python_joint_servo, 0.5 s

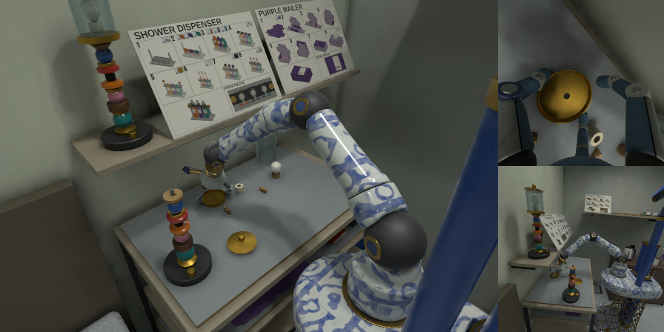R joints 20 57 38 85 -78 38 135, 715 4 42, 48 -15 -87, 15 -96 24, 85, tips 0 -58 147, 30 18 145, -48 33 147. Torso joints 551. Base. Camera -98 485 734, 65 -54 -54, -66 -75 -5
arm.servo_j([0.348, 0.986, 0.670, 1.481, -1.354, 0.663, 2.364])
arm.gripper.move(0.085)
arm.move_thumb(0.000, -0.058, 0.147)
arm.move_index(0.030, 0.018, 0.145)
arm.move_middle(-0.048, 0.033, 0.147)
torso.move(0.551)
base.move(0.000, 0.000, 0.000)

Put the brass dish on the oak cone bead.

arm.servo_j([0.358, 0.940, 0.680, 1.526, -1.344, 0.664, 2.357])
arm.gripper.move(0.070)
arm.move_thumb(0.000, -0.040, 0.146)
arm.move_index(0.027, 0.015, 0.144)
arm.move_middle(-0.030, 0.009, 0.144)
